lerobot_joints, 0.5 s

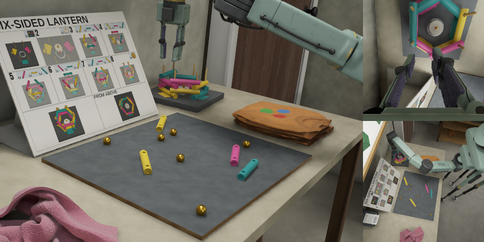R joints -20 111 92 69 70 96 42, 811 -173 148, 1 0 -100, -100 4 -1, 32. Torso joints 601. Base. Camera 312 1090 415, 31 -89 -33, -93 -36 8
{"j1.pos": -19.7, "j2.pos": 110.5, "j3.pos": 91.5, "j4.pos": 69.3, "j5.pos": 70.5, "j6.pos": 95.5, "j7.pos": 42.2, "grip.pos": 27, "t1.pos": 601.4, "forward.pos": 0.0, "left.pos": 0.0, "turn_left.pos": 0.0}

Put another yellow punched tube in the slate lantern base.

{"j1.pos": -39.9, "j2.pos": 109.9, "j3.pos": 87.0, "j4.pos": 88.4, "j5.pos": 70.4, "j6.pos": 93.3, "j7.pos": 34.2, "grip.pos": 27, "t1.pos": 600.9, "forward.pos": 0.0, "left.pos": 0.0, "turn_left.pos": 0.0}
